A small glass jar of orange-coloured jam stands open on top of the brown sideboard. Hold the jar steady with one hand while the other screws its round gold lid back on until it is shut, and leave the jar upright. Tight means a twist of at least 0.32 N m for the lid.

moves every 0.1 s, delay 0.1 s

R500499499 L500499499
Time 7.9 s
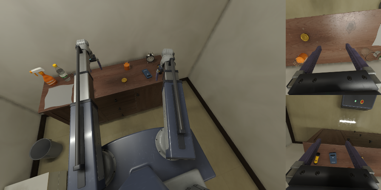C559 R539674395500600500405500470080e538611370 L396674419500600500405500470080e404611395

R494499503501503502500 L503499503502497498500
R486499508502507505500 L509499508504493496500
R475498514503513509500 L515498514507487493500
R466497518503518512500 L520496519509482489500
R460495520503521514500 L522494522510479487500
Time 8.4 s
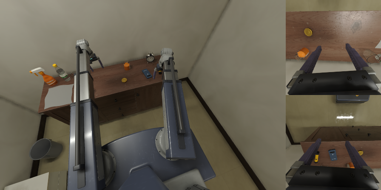C559 R532673399492600503402493482080e537611371 L401673423506600507410509458080e404611395

R459493520502522516500 L522492523510479486500
R460491520500521516500 L522490522509479485500
R460490519499521516500 L522488522508479484500
R460488519498521516500 L521486522507479484500
R461487517497521517500 L519485521506479483500
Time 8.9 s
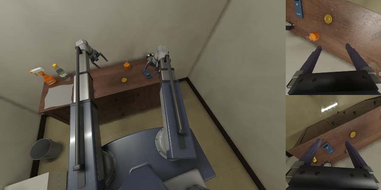C559 R511670409469594511407467519080e532611377 L412669435525593527437537432080e404611394

R463486517496520517500 L518483519505480482500
R463485516495520517500 L516482519505480482500
R464483515494519517500 L515481519504480482500
R465482515493519518500 L514479518504481481500
R466481515491518518500 L513478517503481480500
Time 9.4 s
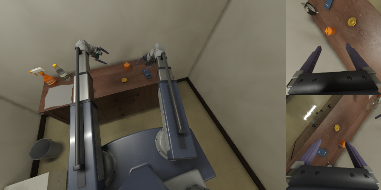C559 R492663418448583518433447551080e527611381 L420661445538580546478556420080e404611393

R466480514490517518500 L512477517502482480500
R468479513490517518500 L511477516502482479500
R469478512489517518500 L509476515501483479500
R470478512488516518500 L507476514501483479500
R471478512488515518500 L506475514500484478500
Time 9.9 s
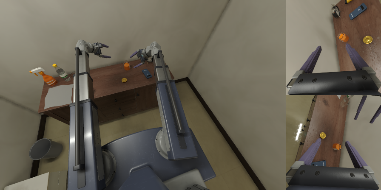C559 R476654425431568523470444577080e522611385 L426651454547563562525558422080e404611391

R472477512487514518500 L505475513500484478500
R472476511486513518500 L503474512500485477500
R474476510485513518500 L502474511499486477500
R476476510485512518500 L500475511499486477500
R477475510484512518500 L499474511499486476500
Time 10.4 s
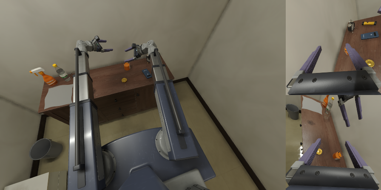C559 R462643431418551526505462592080e517611390 L427639460550545574564539433080e404611390

R477475510484511518500 L498474510499487476500
R479477509485510516500 L497476508499489477500
R483480507487508514500 L497480506499491480500
R488483506489506512500 L497484504499492484500
R491487504492504509500 L498488503499494488500
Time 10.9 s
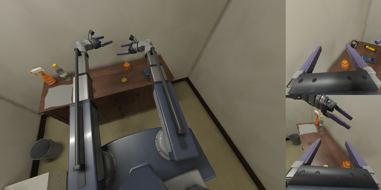C559 R452633436411535529528492596080e512611393 L426629465548528583585508448080e404611389

R495491502495502505500 L499491501500497493500
R498495500498501502500
hold
R500498499500500500500
hold
L500499500
hold
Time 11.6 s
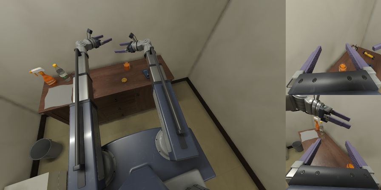C559 R450630437410531530531500595080e511611394 L426626466547524585587500451080e404611389

hold
R500498498
hold
hold
L500498499
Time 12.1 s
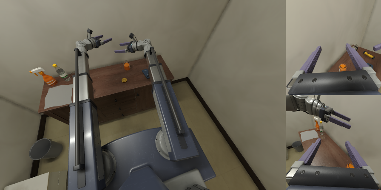C559 R450630437410531530531500595080e511611393 L426626466547524585587500451080e404611389

R500499499500500500500
hold
R500501499 L500501499
R500505499e500506500 L501505499e501506499
R500510499e500511500 L501510499e501511499
R500514500e500515500 L500514499e501515499
R501518500e500519500 L500518499e500519499
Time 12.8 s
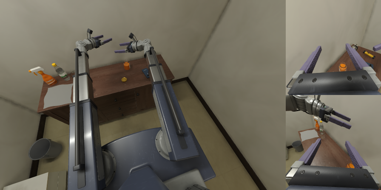C559 R447636435410531530532500595080e508616391 L424632464548524585587500451080e401616388

R501522499e500522500 L500522499e501522500
R500526499e499523500 L500525499e501523500
R500529499e498524500 L500529499e501524501
R500528499e499524500 L500528499e501524501
R500527499e500524500 L500526499e501524500
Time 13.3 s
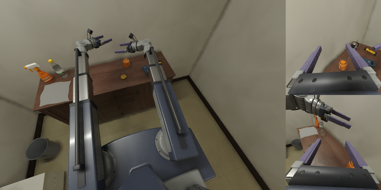C559 R452632436410532531532500595080e513610392 L428628465548526584587500450080e406610389

R500525499e500524500 L500524499e501524500
R500525499e500524500 L500525499e501524500
R500525499e500524500 L500525499e501524500
R501525499e500524500 L501525499e501524500
R500525499e500523500 L501525500e501523500
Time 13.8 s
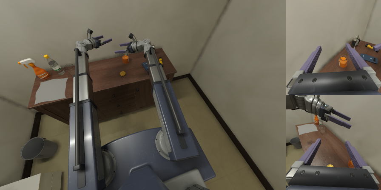C558 R450634436410532529531500595080e511612392 L425629465547526585587500451080e404612388

R500525499e500524500 L500525500e501524500
R500526500e500524500 L500525499e500524500
R500526500e500524500 L500525499e500524499
R501525499e500524500 L500525499e501524500
R500525499e500524499 L500525499e501524500
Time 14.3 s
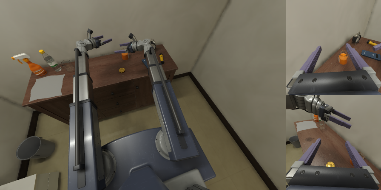C559 R449633437410533530532500595080e510611393 L425628466547526584587500451080e403611389

R500525499e500523500 L500525499e501523500
R500525499e500524500 L500524499e501524500
R500525499e500523500 L500525499e501523500
R500524499e500524500 L500524499e501524500
R500525500e500524500 L500524499e501524500
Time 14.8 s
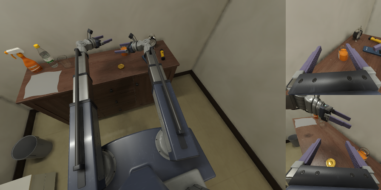C559 R452632437411532531533500594080e512611392 L428628466549526584586500450080e405611390

R500526500e500524500 L500525500e501524500
R501525499e500524500 L500525500e501524500
R500525499e500524499 L500525499e501524500
R500525499e500524500 L500525499e501524499
R500524499e500524500 L500524499e501524499
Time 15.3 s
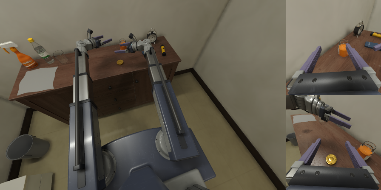C559 R450635435410532529531500595080e511613392 L425630464547526585588500452080e404613388

R500521499e501523499 L500521499e500523499
R501517500e501522500 L500516499e500522499
R501512500e501515500 L500511499e500515499
R500506499e500508500 L500506500e501508500
hold
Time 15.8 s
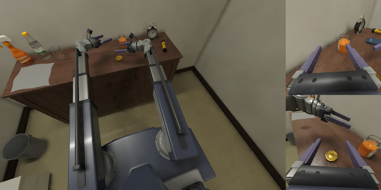C559 R450629436410531530532500595080e511609392 L426624465548524584587500451080e404609388

hold
hold
R500500500 L500500499
R500505500e500506500 L500504499e501506499
R500513499e500514500 L500512499e501514499
R500521499e500521499 L500521499e501521500
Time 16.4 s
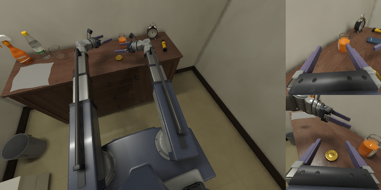C559 R450629436410531530532500595080e511609392 L426625465548524584587500451080e404609388

R500526499e499524500 L500527499e501524500
R500529500e499524500 L500529499e501524501
R500528499e499524500 L501527500e501524501
R501523499e500524500 L501522500e501524500
R501515499e501520499 L500515499e500520499
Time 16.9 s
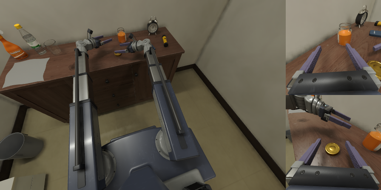C559 R455632438410532530532500595080e516611395 L432628468547525584587500451080e410611391

L500506499
hold
hold
hold
hold
R498501500500500499492
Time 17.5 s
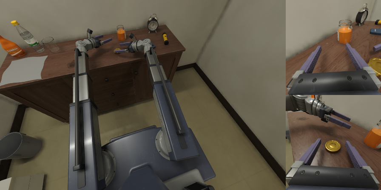C559 R450630437410531530532500595080e511611393 L426626466548524584587500451080e404611389

R496504501499500497500
R494508501499500496500
R493510502498500495500
R494511501498500494500
R495510501499500495500
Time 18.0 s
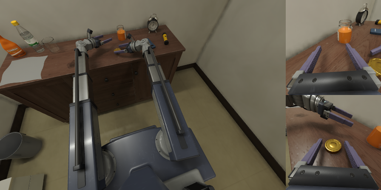C559 R447634438412537530532500595072e508611394 L426626466548524584587500451080e404611389

R497507500499500496500
R498505500499500497500
hold
hold
hold
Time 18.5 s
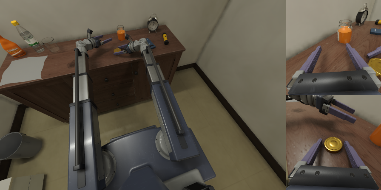C559 R446637438414542529532500595072e505611395 L426626466548524584587500451080e404611389

R500499499500500500497
R500499499500500500496
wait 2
R500499500500500500497
hold
R500499500500500500497
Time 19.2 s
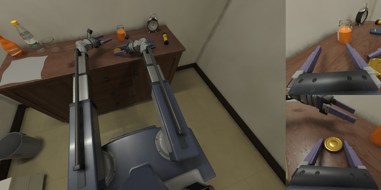C559 R446637438414542529532500595065e505611395 L426626466548524584587500451080e404611389

hold
R500498499500500500497
hold
hold
hold
R500497499 L500496499
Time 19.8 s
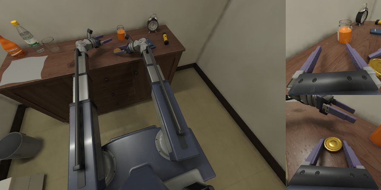C559 R446637438414542529532500595060e505611395 L426626466548524584587500451080e404611389

R500491499e500492500 L500491499e500492499
R500483499e500484500 L500483499e500484500
R501475500e501479500 L500475499e500479499
R501469500e502476499 L500469500e500476499
R500469500e502476499 L500468500e500476499
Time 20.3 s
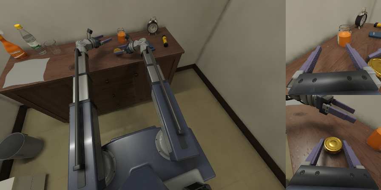C559 R452636440414541529532500595060e511611397 L432625468548524585587500451080e410611391

R500470499e501476499 L500470499e500476499
R500471499e500476499 L500471499e500476499
R500472499e500476499 L500473499e501476499
R500475499e499476500 L500475500e501476500
R500481499e498478500 L500481499e501478501
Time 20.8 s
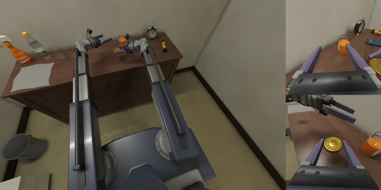C559 R447633437413540529532500595060e506609394 L426622465548523585587500451080e404609388

R500489499e499487500 L500488499e501487500
R500496500
hold
hold
hold
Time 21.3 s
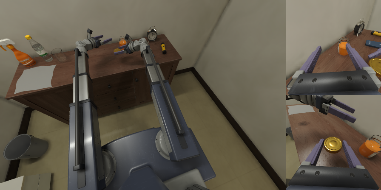C558 R451642438414542530533500594060e510615394 L431630466549524584586500450080e409615389

R507494503501496502500 L504503501498502501500
R515490507502491504500 L507509502496505502500
R523487514502486506500 L511515504493508504500
R528486517501482507500 L513519504492509505500
R532487519500480506500 L515521504491510506500
R533489519500479505500 L515521504492511507500
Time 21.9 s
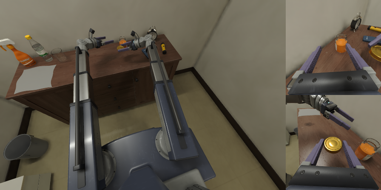C558 R460638442408535515516500599060e520615408 L435636467555533577581500442080e408615395

R534492519500478504500 L514521505492511507500
R534494519500478502500 L513520504492511507500
R532497518500480501500 L512517503493510507500
R527498515500482500500 L510514503494508506500
R521499511500486500500 L508510502496506505500
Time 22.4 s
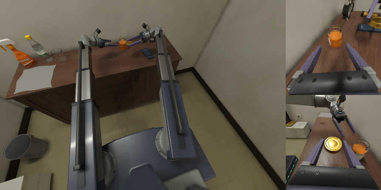C558 R477635452407530481480500598060e535615439 L442647469562550560569500428080e410615407

R515499508500490500500 L506507501497504503500
R508499503500495500500 L503503500498503502500
R503499500
L499499499500500500500
hold
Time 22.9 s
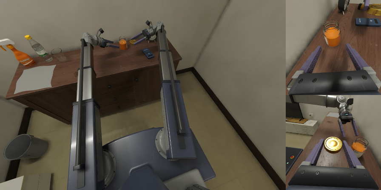C558 R483635456411531467465500594060e539615451 L445650470564556553564500423080e411615413

hold
L500498499
hold
L500498498
hold
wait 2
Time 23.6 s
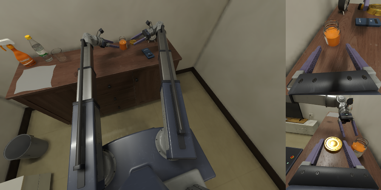C558 R483635456411531467465500594060e539615451 L445650470564556554564500424080e411615412

L504502503499500501500
L509505507498500503500
L514509513496500505500
L518511516495500506500
L519512517495500506500
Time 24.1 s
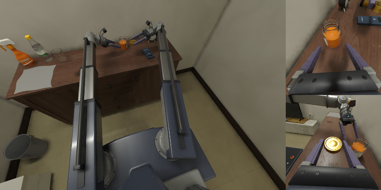C558 R483635456411531467465500594060e539615451 L449653474561561551564500424080e415615416

L519511516495500505500
L518509515496500505500
L515506513497500504500
L513504510498500503500
L509502507
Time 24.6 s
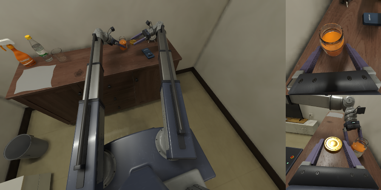C558 R483635456411531467465500594060e539615451 L458659482555569547564500423080e426615427

L507500505
L504499503500500500500
L502499501
L500499499500500500500
hold
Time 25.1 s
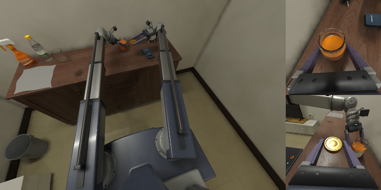C558 R483635456411531467465500594060e539615451 L460659484554570546564500423080e429615430

hold
L500498499500500500460
L500498499500500500460
L500498499500500500460
hold
L500498499500500500460
L500498499500500500490
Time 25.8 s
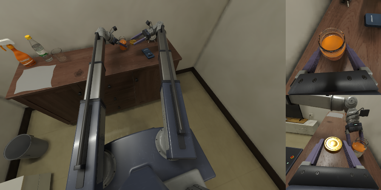C558 R483635456411531467465500594060e539615451 L460660484554570546564500423071e429615431

L500498499501500500490
R499499499 L500496499501500499490
L500495498502501498500
R498498499500499500500 L500493493502503497500
R497498498 L501492487502506497500
R495498498 L502493480502510498500
R494498498 L502494476502513499500
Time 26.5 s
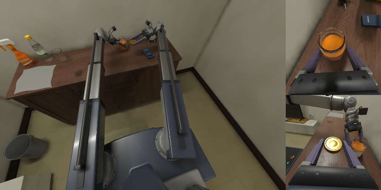C558 R483635456411531466465500593060e538615451 L460658482558568545561500421071e427615429

R494498498500499500500 L501495473501515499500
R494498498 L501496473500515499500
R494498498 L501497473500515500500
R495498498501499500500 L502498473500515500500
R495498498 L502498473500515501500
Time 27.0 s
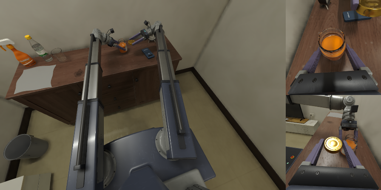C558 R480635455411531465464500593060e535615452 L461657469568566530540500408071e423615426

R494498498500499500500 L501498473500514501500
R494497498 L501499476500513501500
R496498498 L501500479500511501500
R497498499 L501500484499509501500
R498498499 L500501488499506501500
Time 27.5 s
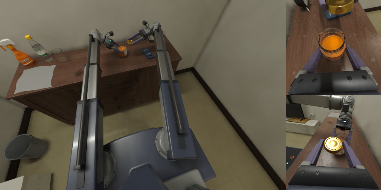C558 R477635455412531464462500593060e533615452 L462658457572568513517501402071e421615424

R498498499500499501500 L500501492500504502500
L500502495500502502500
L500501497500501502500
L499500499
hold
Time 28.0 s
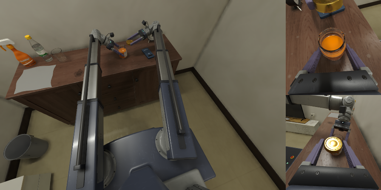C558 R477635455412531463462500592060e532615452 L462659454571570508511500401071e422615424

R499499499
hold
hold
hold
R494499497502498501500 L500499499
R487499496504495501500
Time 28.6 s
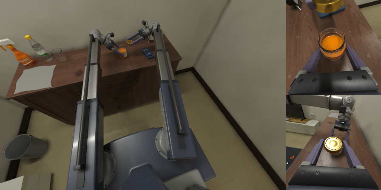C558 R476635455412531464462500592060e532615452 L462659454571570508511500401071e422615424

R479499494505492502500
R474500493507491503500
R473501493508491503500
R476502493508492503500
R481502495507493502500
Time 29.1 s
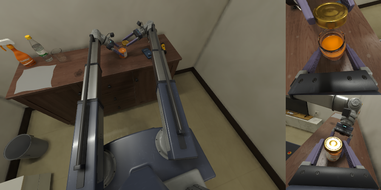C558 R466636453416532456451489586060e521615455 L462660454571570508511500401071e422615424

R486502496506495501500
R492503497
R496503498502499499500
R499504499501499498500
R499504500501499497500
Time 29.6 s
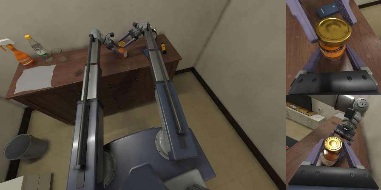C558 R460637451419535453445482581060e513615456 L462659454571570508511500401071e422615425

R499503500501499498500
R497501501
R496500503
R496500503500502499500
R497501503497504497500
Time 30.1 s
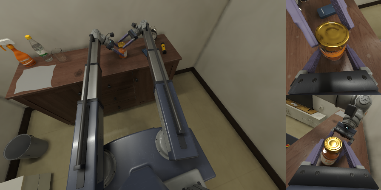C558 R459639452421537452443482580060e512615458 L462659454571570508511500401071e422615425

R498501501494505494500
R499502501492504493500
R500503500493504493500
R501503499495503494500
R501503498497502495500
